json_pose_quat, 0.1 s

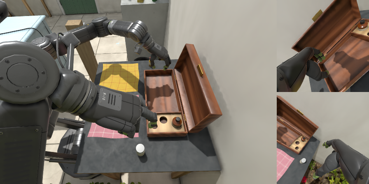R 478 -219 358, 0 0 -100, 100 0 0, 96, tips 15 -12 123, 24 105 124, 6 106 125, -10 40 66, -22 38 60. L 619 194 138, 5 0 -100, -98 21 -5, 42, tips 15 -19 124, 24 -75 125, 6 -75 125, -10 -40 66, -22 -39 60. Base. Camera 518 -359 670, -2 59 -81, 100 -1 -4
{"right": {"position": [0.478, -0.219, 0.358], "rotation": [0.001, -0.707, -0.707, 0.000], "gripper": 0.096, "thumb": [0.015, -0.012, 0.123], "index": [0.024, 0.105, 0.124], "middle": [0.006, 0.106, 0.125], "ring": [-0.010, 0.040, 0.066], "little": [-0.022, 0.038, 0.060]}, "left": {"position": [0.619, 0.194, 0.138], "rotation": [0.022, -0.629, 0.777, -0.015], "gripper": 0.042, "thumb": [0.015, -0.019, 0.124], "index": [0.024, -0.075, 0.125], "middle": [0.006, -0.075, 0.125], "ring": [-0.010, -0.040, 0.066], "little": [-0.022, -0.039, 0.060]}, "base": [0.000, 0.000, 0.000]}

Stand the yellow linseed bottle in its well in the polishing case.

{"right": {"position": [0.479, -0.219, 0.357], "rotation": [0.001, -0.707, -0.707, 0.001], "index": [0.024, 0.106, 0.124], "middle": [0.005, 0.106, 0.125], "ring": [-0.010, 0.041, 0.066], "little": [-0.021, 0.038, 0.060]}, "left": {"position": [0.609, 0.250, 0.139], "rotation": [0.018, -0.655, 0.755, -0.015], "thumb": [0.015, -0.018, 0.124], "index": [0.024, -0.076, 0.125], "little": [-0.021, -0.039, 0.060]}}
